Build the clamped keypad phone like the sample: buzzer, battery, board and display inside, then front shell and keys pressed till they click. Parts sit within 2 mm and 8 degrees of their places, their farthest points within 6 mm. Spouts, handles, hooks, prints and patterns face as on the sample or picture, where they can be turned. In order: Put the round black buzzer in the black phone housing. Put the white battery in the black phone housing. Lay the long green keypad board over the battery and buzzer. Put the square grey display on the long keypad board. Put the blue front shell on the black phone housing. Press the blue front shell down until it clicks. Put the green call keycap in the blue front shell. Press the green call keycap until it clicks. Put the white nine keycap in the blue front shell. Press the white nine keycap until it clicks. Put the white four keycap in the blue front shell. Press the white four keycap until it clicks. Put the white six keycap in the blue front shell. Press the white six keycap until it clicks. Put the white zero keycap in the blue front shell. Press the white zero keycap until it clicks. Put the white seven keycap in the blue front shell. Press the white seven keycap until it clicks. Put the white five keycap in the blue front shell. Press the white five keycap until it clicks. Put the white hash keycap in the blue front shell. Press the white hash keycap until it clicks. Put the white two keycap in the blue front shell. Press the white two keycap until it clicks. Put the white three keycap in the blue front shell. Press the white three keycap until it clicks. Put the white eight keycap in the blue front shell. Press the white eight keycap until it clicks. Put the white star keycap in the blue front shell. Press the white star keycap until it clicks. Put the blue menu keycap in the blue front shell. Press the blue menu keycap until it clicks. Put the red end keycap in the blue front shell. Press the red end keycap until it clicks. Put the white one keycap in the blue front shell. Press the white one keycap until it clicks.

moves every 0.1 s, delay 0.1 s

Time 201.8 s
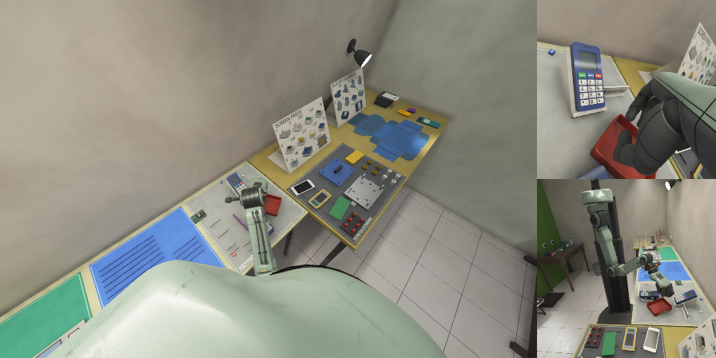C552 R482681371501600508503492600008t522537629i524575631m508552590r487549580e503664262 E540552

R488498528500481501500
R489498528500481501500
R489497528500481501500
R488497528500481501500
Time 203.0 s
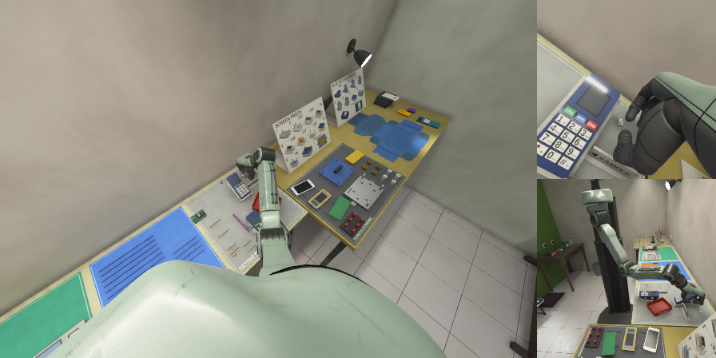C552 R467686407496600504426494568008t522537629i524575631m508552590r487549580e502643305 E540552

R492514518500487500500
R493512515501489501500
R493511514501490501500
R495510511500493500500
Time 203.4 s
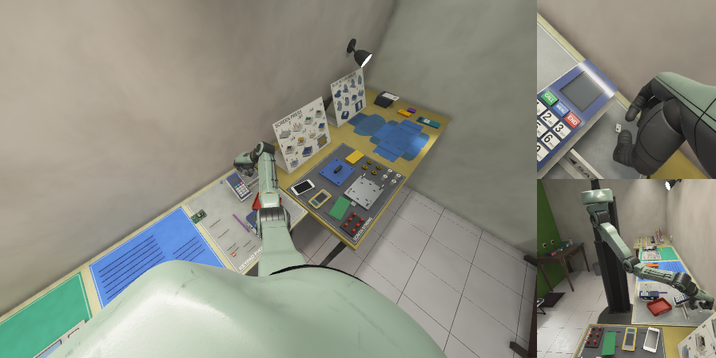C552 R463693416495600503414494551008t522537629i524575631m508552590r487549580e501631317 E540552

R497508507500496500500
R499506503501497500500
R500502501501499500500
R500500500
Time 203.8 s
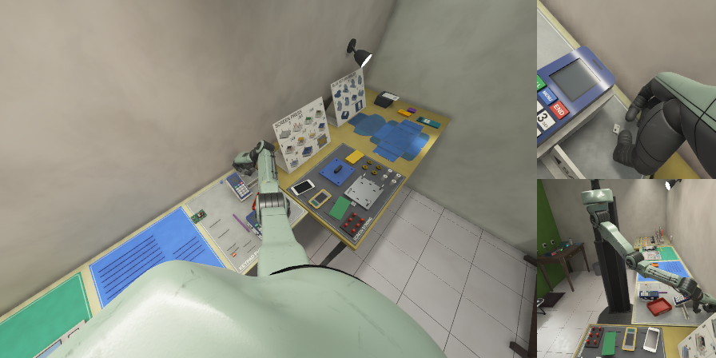C552 R462695418495600503412494546008t522537629i524575631m508552590r487549580e501626322 E540552

hold
hold
R499502498
R498504496
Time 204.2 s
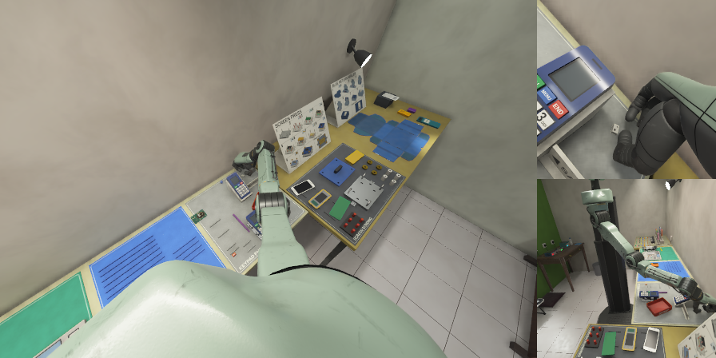C552 R462696417495600503412494547008t522537629i524575631m508552590r487549580e501627321 E540552

R498505495
R498505496
R498506497
R499506498
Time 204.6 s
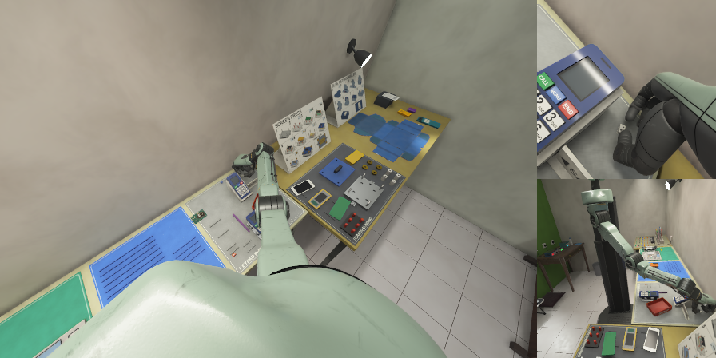C552 R461698416495600503412494547008t522537629i524575631m508552590r487549580e501629320 E540552

R500504499
hold
R500500500
Rt500501500i500498500
Rt500500499i500498499
R500501500t500503498i500496498m500500497r500500498
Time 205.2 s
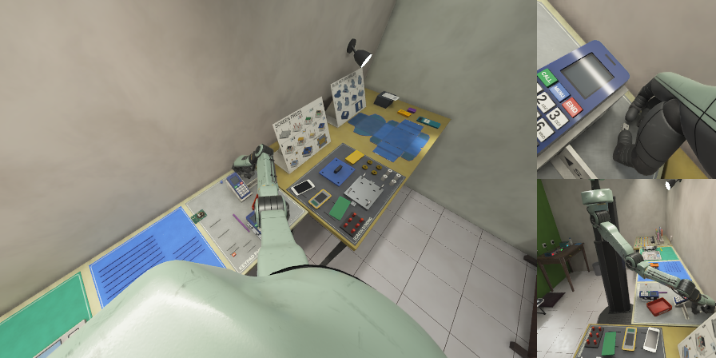C552 R461699416495600503412494547007t522537629i524574631m508552590r487549580e501629320 E540552

Rt500499500i500499500m500501500r500499500
Rt500501500i500498500m500500499r500500499
Rt500500501i500501501m500500502r500500501
Rt500504500i500497500
Rt500505500i501495500
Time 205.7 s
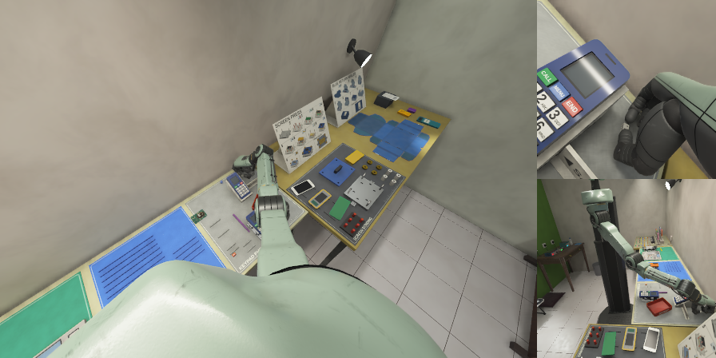C552 R461700416495600503412494547004t522539629i524572631m508552590r487548579e500629320 E540552

hold
Rt500499500i500499500
Rt500501499i500498498m500500499r500500499
Rt501504498i501496497m500499496r500500496
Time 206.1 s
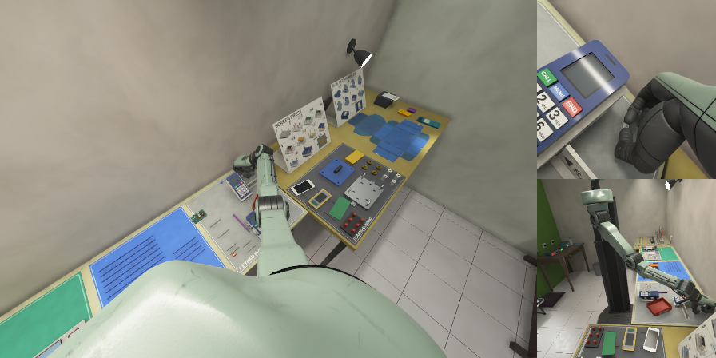C552 R461700416495600503412494547002t522540629i524570631m508552590r487548579e500629320 E540552

hold
Ri501496498m500500496r500500496
R500497500t500505498m500500496r500500497
R500494500m500500496r500500497
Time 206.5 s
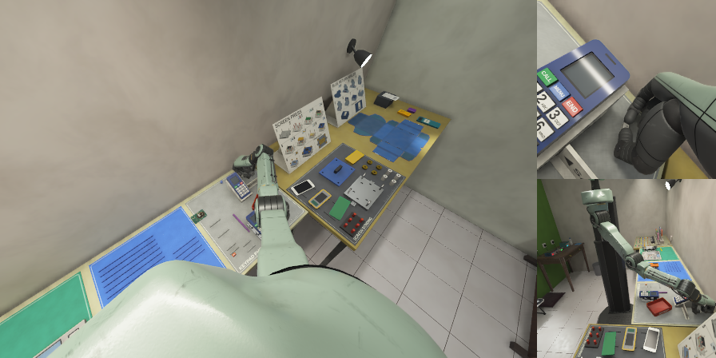C552 R461699416495600503412494547001t523540629i525570630m508552584r487549574e500629320 E540552

R501490498500501500500m500500496r500501497
R502486495500504500500
R503482491500507500500m500500496r500501497
R504478489500509500500
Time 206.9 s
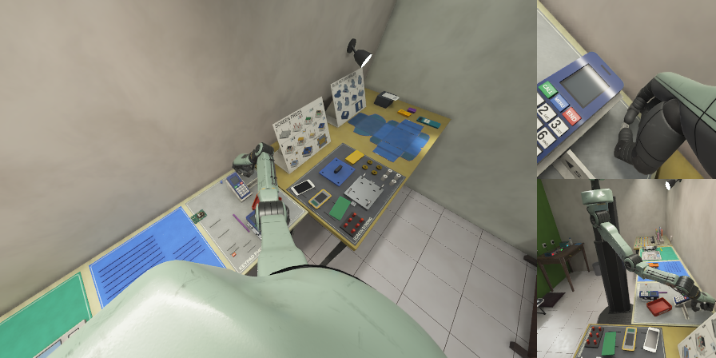C552 R462693413495600504415494552001t523540629i525570631m508552580r487550571e501635314 E540552

R505476487500511500500m500501497r500501497
R506474485499512500500
R507473483499513500500
R508475482500514500500m500501499r500501499
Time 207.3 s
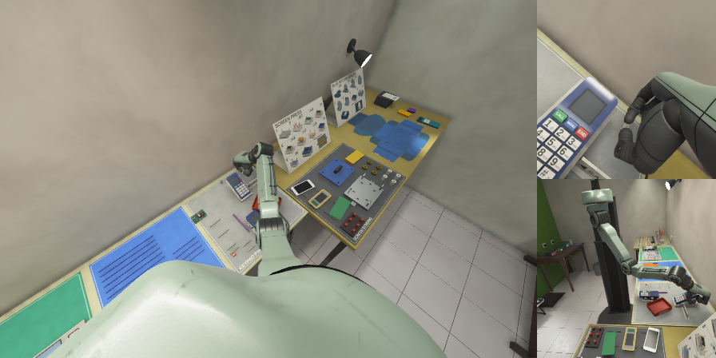C552 R465682407496600504426494567002t523540629i525570631m508553577r487551568e501644304 E540552

R508482479499516500500
R509490476499518500500
R510497476499519500500
R510501475499519500500
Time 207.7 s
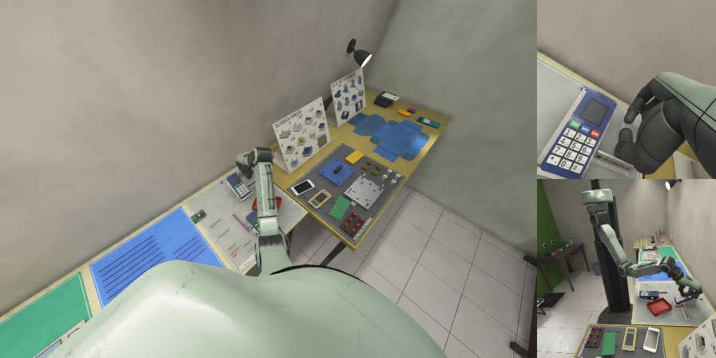C552 R469676396496600505449494586002t523540629i525570631m508554576r486551567e501652292 E540552

R510503474500519500500
R510505473500518499500
R510505473499518499500
R510504473499519500500
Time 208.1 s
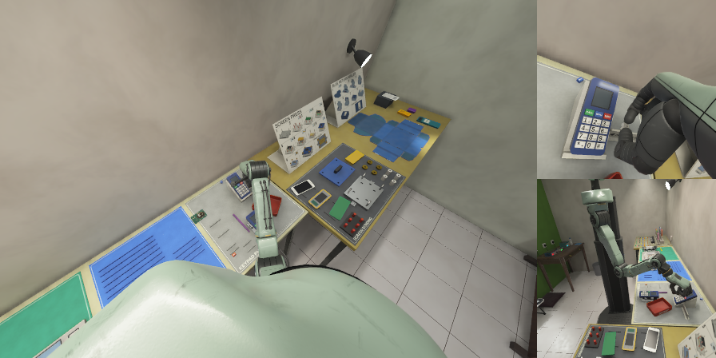C552 R473678385498600506472494596002t522540629i525570631m508554576r486551567e501659278 E540552

R510504472499519500500
R510505471499518499500
R511505471499518499500
R511504471500519499500
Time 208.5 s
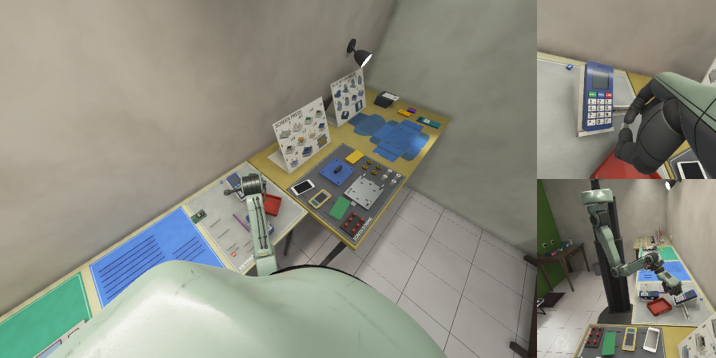C552 R478679373499600506500494600002t522540629i525570631m508554576r486551567e501663265 E540552

R511505470500519499500
R511505469499518500500
R511505468499518500500
R511505468499519499500
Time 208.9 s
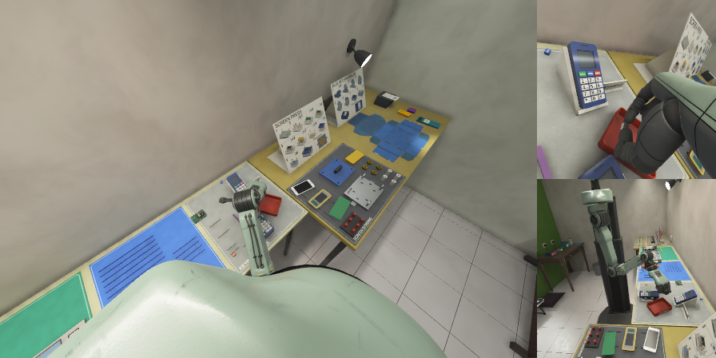C552 R483681359501600507528493596002t522540629i525570631m508554576r486551567e503665253 E540552

R511505468499519499500
R511504467499518500500
R511504467499518500500
R511505466498519499500
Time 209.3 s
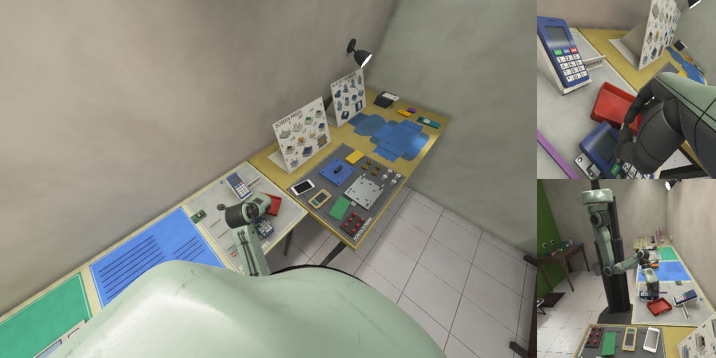C552 R488682344502600506554493584002t522540629i525570631m508554576r486551567e506666243 E540552

R511506465498519499500
R511508467499518500500
R510511471499515500500
R508511476498512499500
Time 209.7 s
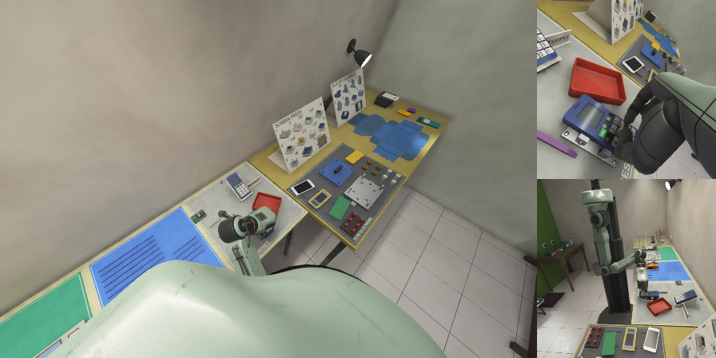C552 R493686330504600505575494566002t522540629i525570631m508554576r486551567e510666236 E540552

R505509485498508499500
R502507493499504500500
hold
hold
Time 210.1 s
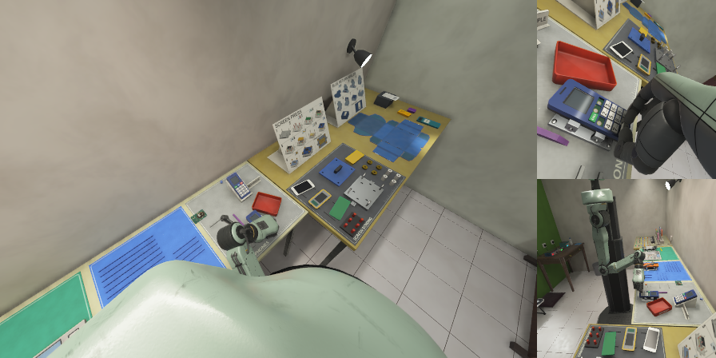C552 R495688326504600504580494560002t522540629i525570631m508554576r486551567e512665233 E540552

hold
R500502500500498500500
R500504499
R500504499500499500500
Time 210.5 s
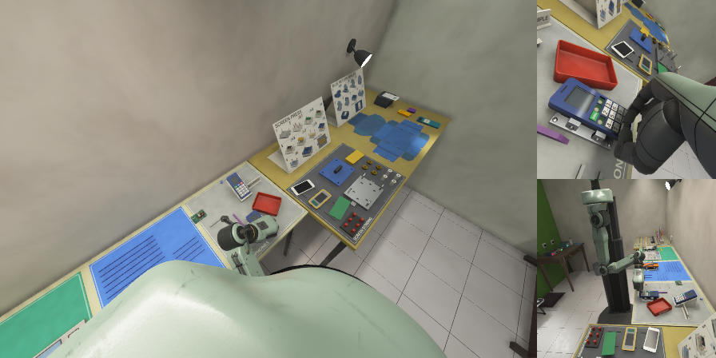C552 R495689325504600504579494561002t522540629i525570631m508554576r486551567e512665232 E540552

R500503500
R500503500
R500503500
hold
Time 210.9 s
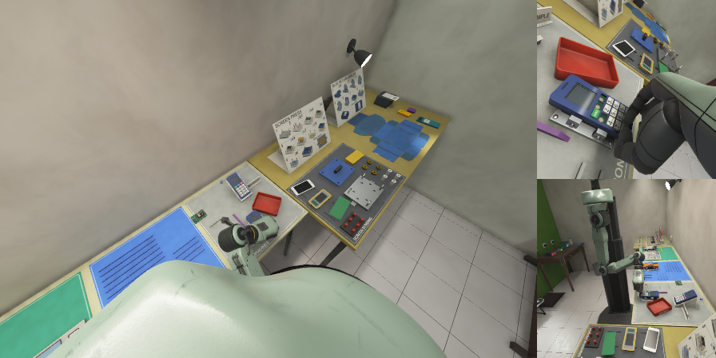C552 R495691325504600504578494562002t522541629i525570631m508554576r486551567e513665232 E540552

R500501500
hold
hold
Rt501504498i500497499
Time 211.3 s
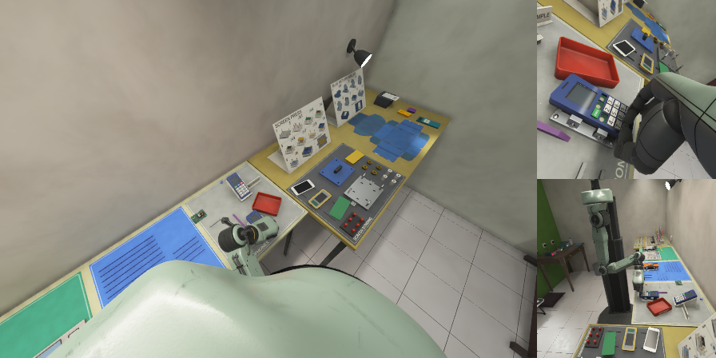C552 R495691325504600504578494562002t522540629i525570630m508554576r486551567e513665232 E540552

Rt500501499i500499500
Rt500499500i500501500
hold
Rt500499500i500502500
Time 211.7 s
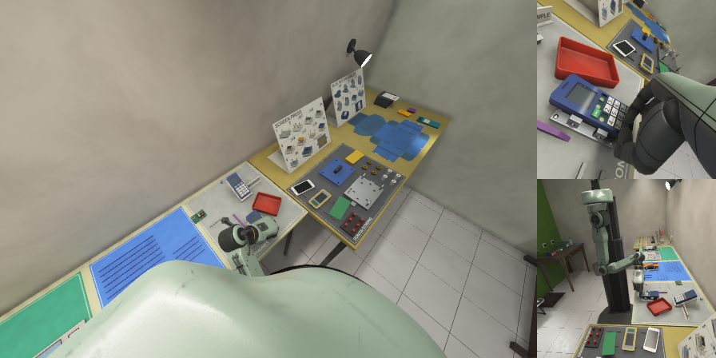C552 R495691325504600504578494562003t523540629i525570630m508554576r486551567e513665232 E540552

Rt500498500
Ri500503500
Rt500499500
R500499500i500502501
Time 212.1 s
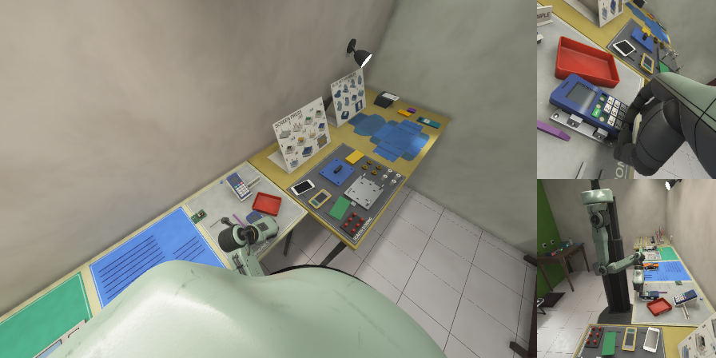C552 R495691325504600504578494562006t522538629i525572630m508554576r486551567e513665232 E540552

R500497501500500499500
R501496502501500498500i499501500m500499503r500499502
R506497504502501498500t500501500m500499507r500499506
R509499506502502497500m500498509r500497508
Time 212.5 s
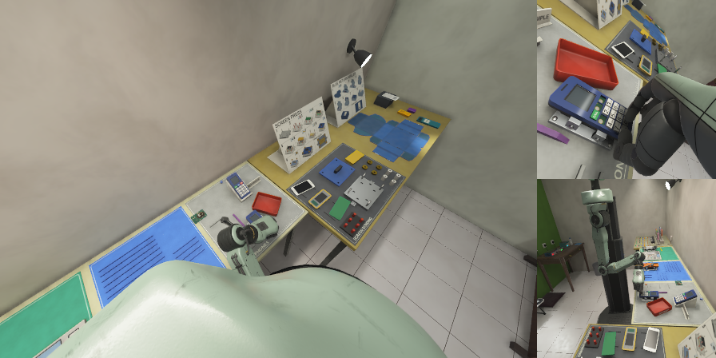C552 R497690327507600505579491561005t522539629i524574630m508552581r487550572e513665232 E540552

R507503504m500500507r500498508
R502508502m500500506r500499506
R500515500501500500500m500500503
R500522499m500500502
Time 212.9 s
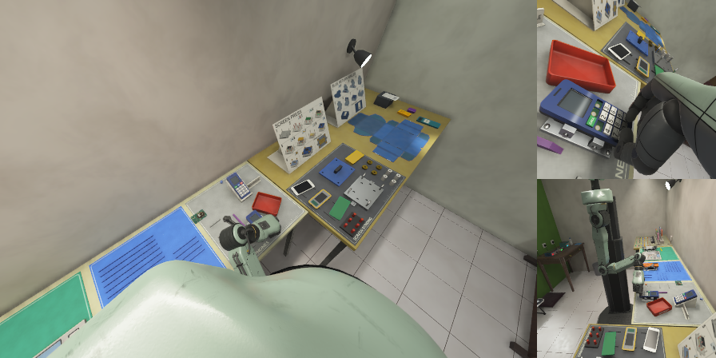C552 R498691328508599507579489560003t522541626i524574630m508552588r487548579e513665232 E540552

R501521500t501498504i500500501
R502520500t501497506
Rt501496507i500498503
Rt502496508
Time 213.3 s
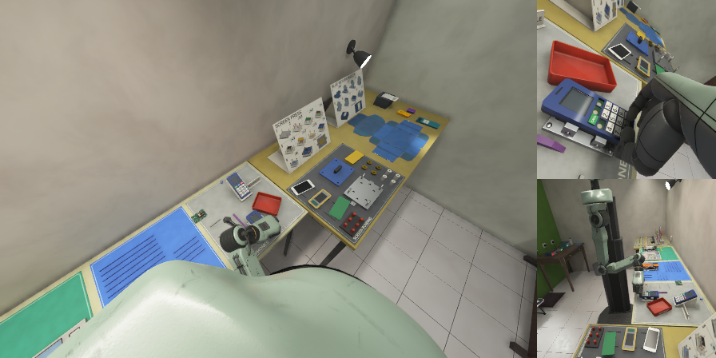C552 R497692329507599508579489560003t521541624i524575629m508552589r487549579e513665232 E540552

Rt502495509i500498504
R501519500
R501513500t502495509
R501506500t502494509i499499503
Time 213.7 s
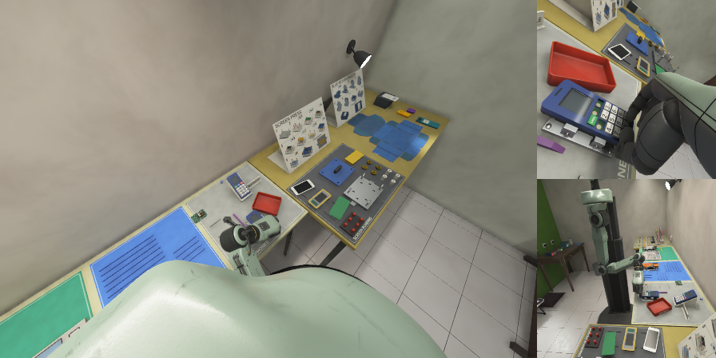C552 R497691328507599508579490560002t522541628i524573631m508552589r487549579e513665232 E540552

R501500500t502493508
R501493500
R500487500t501493505i500500499
R500483500t500497500i500500498
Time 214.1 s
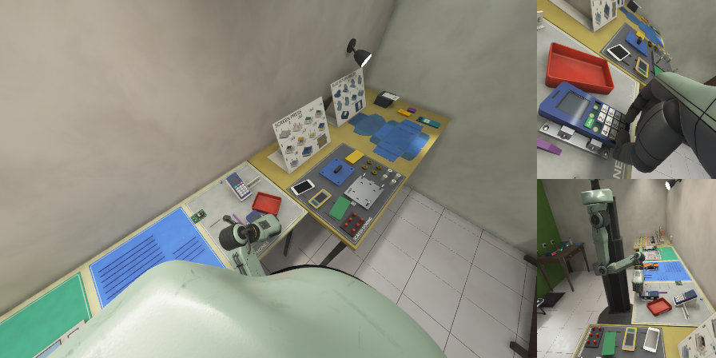C552 R498687328508599507579490560008t524535634i524573633m508552589r487549579e512665233 E540552

R500483500t499503496m500500501
R500484500t499504495r500500501
R500490500t499503496
hold
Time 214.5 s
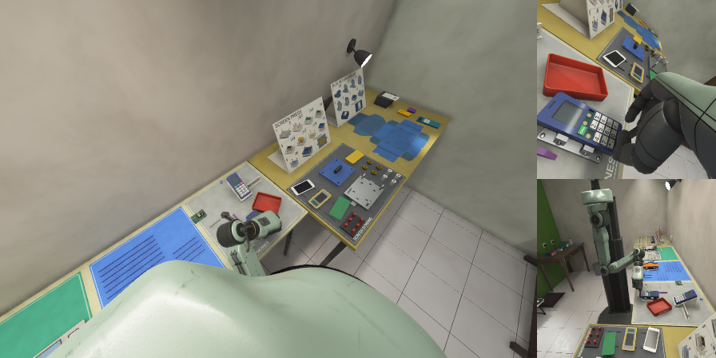C552 R498681328508599507579489560005t523538630i524573631m508552589r487549580e510665235 E540552

R500500500
hold
Rt500501500i500501500
Rt515506503i499512506m499502504r500500501
Rt541525499i496545511m498514538r499501521
Rt553545486i501575499m495565560r496528555
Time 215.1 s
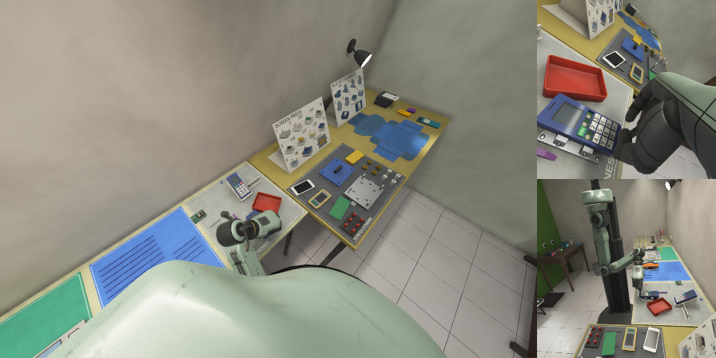C552 R498681328508599507579489560006t532542631i523581636m508553593r487548581e510666236 E540552

Rt541560469i507573484m498617533r493588555
Rt509561461i513550476m500613491r492619513
Rt491543469i510522484m502565471r495592481
Rt488519486i505504496m501513490r499530485
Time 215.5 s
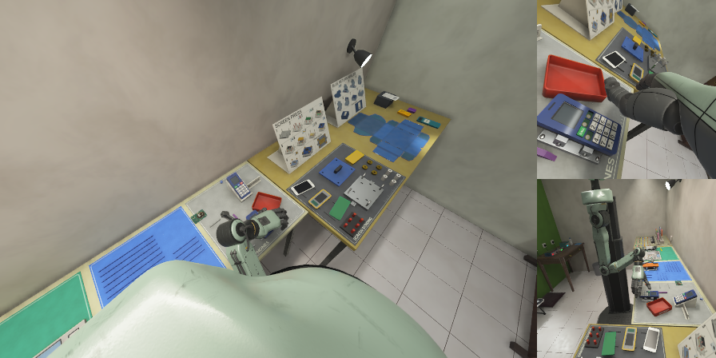C552 R498681328508599507579489560037t578618592i532668620m506678628r478663627e510666236 E540552

Rt497500501i498487512m500491508r500502498
Rt496484512i490453530m499445525r501469517
Rt488467516i489417530m500395502r504419512
Rt473454510i494409515m502392457r508392471
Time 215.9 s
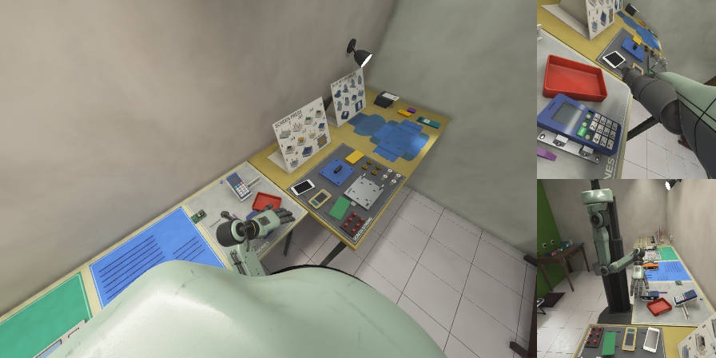C552 R498681328508599507579489560008t570612599i526638643m505642648r478646636e510666236 E540552

Rt461448495m503436445r507421441
Rt472465493i501475496r504468449
Rt483480494m501497490
Rt494495497i500497499m500499493r500499492
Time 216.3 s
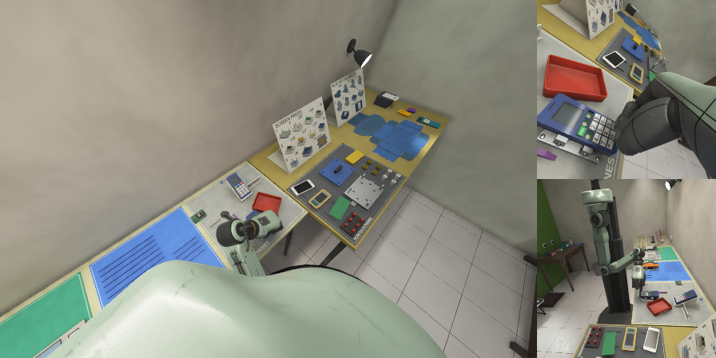C552 R498681328508599507579489560000t533557599i522563650m508553596r486548586e510666236 E540552

Rt496497498i501495499r500501495
R496500503500499499500i501495499
R491499506500498499500
R485499511501496498500i500499500
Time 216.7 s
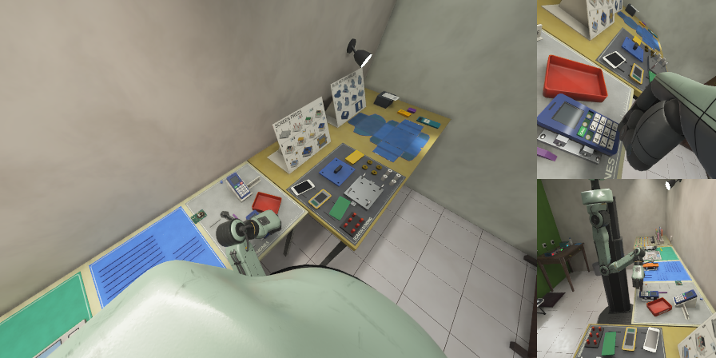C552 R497681329509599507578489561000t527554597i523558649m508552590r486549580e509666237 E540552

R479499516501494498500
R472499521501492497500
R466499524502491496500
R462499526503490496500
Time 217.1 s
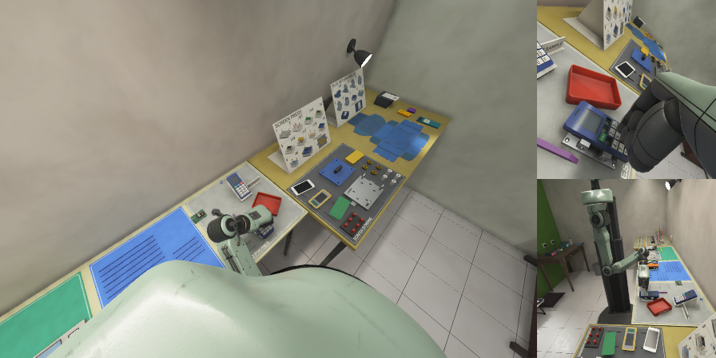C552 R486680336513599509571484568000t527553597i523558649m508552590r486549580e504666245 E540552

R459500528503489496500
R458500528502488495500
R458501528502488495500
R458501528503488496500
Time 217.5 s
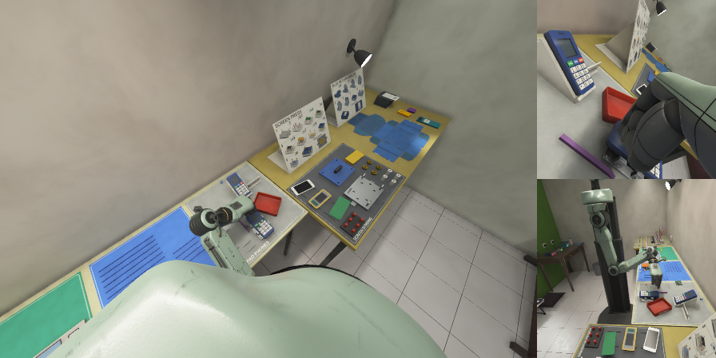C552 R468680349519597515558477578000t527553597i523558649m508552590r486549580e495664255 E540552

R459501528503488496500
R459502529503488496500
R459503530503489496500
R460504530503489496500
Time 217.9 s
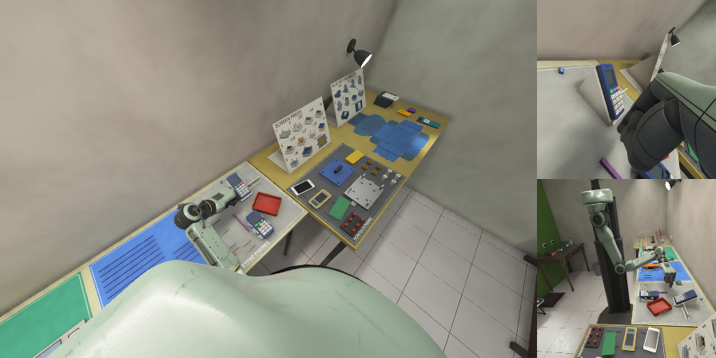C552 R450681362523595522541470586000t527553597i523558649m508552590r486549580e485661264 E540552

R462505532503488496500
R465507535503488496500
R469508537502488497500
R477510539502488497500
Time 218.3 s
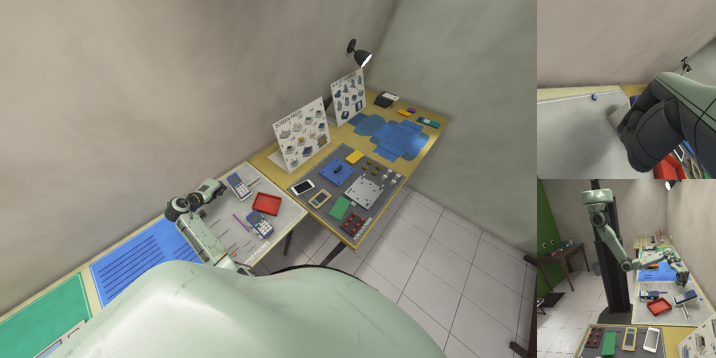C552 R434683377526592529523464590000t527553597i523558649m508552590r486549580e475656273 E540552

R485512541503489496500
R496512538503490497500
R505511533502491498500
R510509526502493498500
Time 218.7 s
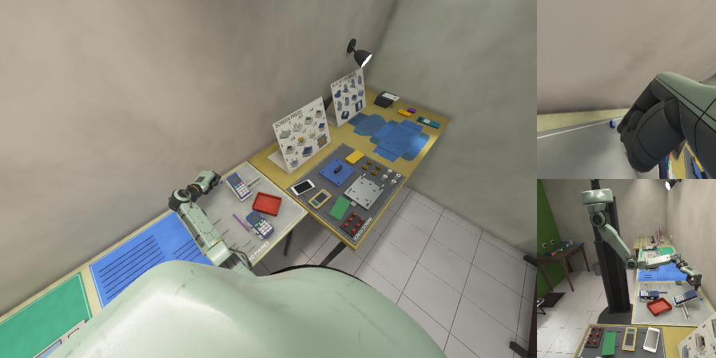C552 R429688393527590536507461592000t527553597i523558649m508552590r486549580e473651281 E540552

R511507520502494499500
R509505514502496500500
R507503508501498499500
R504501504
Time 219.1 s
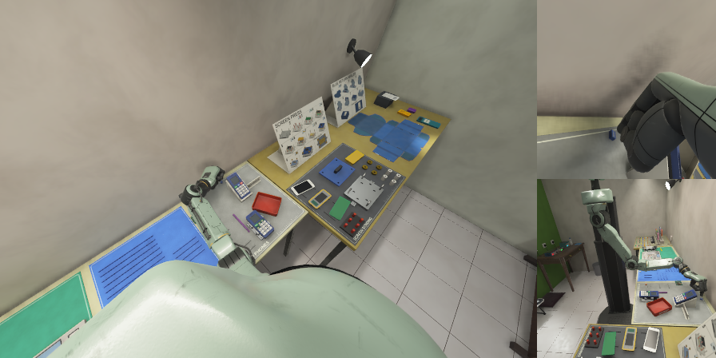C552 R432691402526588539499459591000t527553597i523558649m508552590r486549580e475651283 E540552

R502500501
hold
hold
R500502501
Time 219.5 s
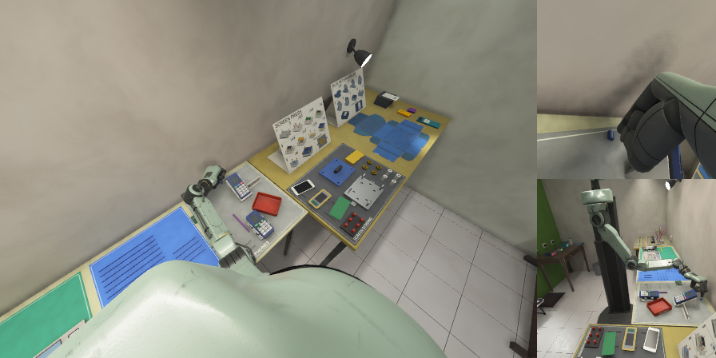C552 R433691402526588540499459591000t527553597i523558649m508552590r486549580e475651283 E540552

R501504502
R501505503
R501506503
R500505502
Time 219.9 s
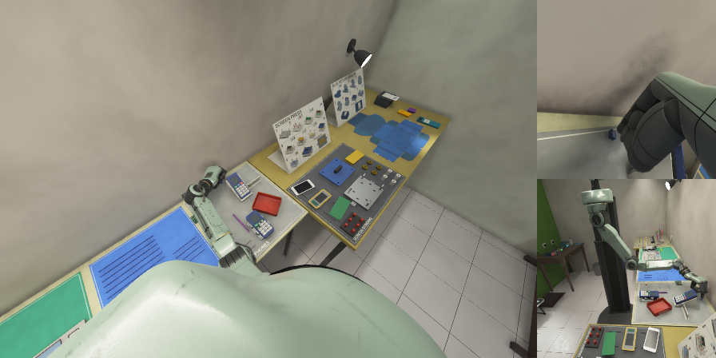C552 R433693403526588540499459591000t527553597i523558649m508552590r486549580e475651284 E540552

R500505500
hold
R500501498
R498501493
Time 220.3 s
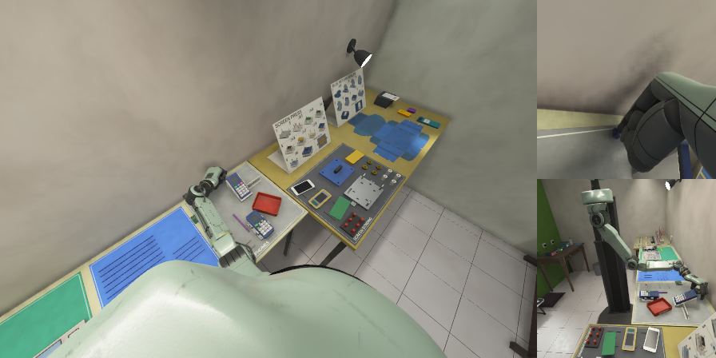C552 R433695403526588540499459591000t527553597i523558649m508552590r486549580e475651284 E540552

R496500488
R495500485
R495501484
R495501484
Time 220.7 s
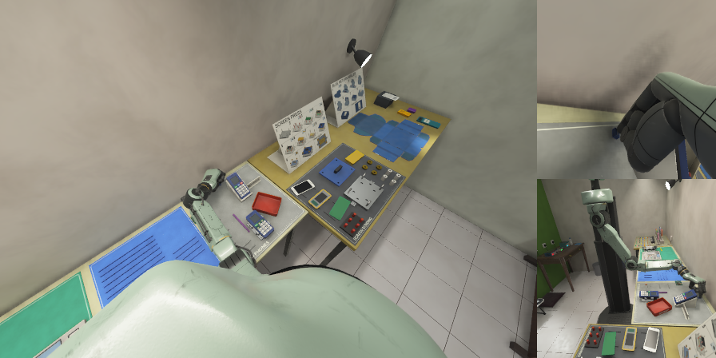C552 R431695398526588540499459591000t527553597i523558649m508552590r486549580e475653280 E540552

R495500485
R496501485
R495500484i500499500
R494500484
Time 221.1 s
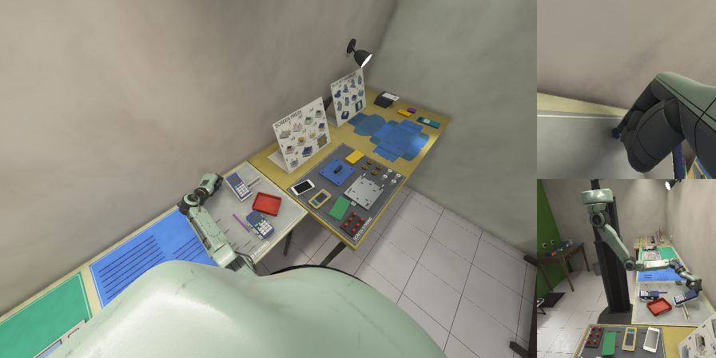C552 R429695391526588540499459591000t527553597i523558649m508552590r486549580e476655275 E540552

R495501485
R495501485
R496500486
R497498491
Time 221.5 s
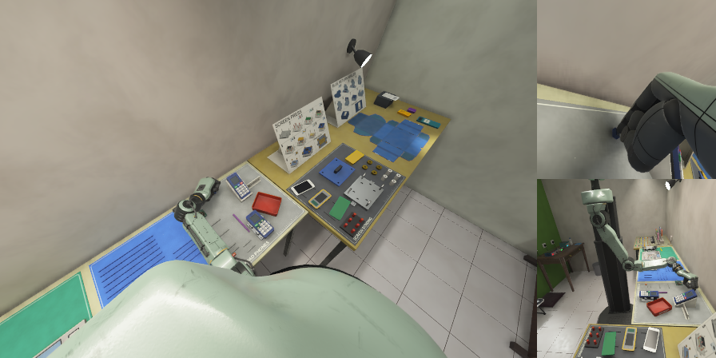C552 R427695384526588540499459591000t527553597i523558649m508552590r486549580e477656272 E540552

R499496497499500501500
R501496501494499504500
R503496503488497507500
R503495503486497508500
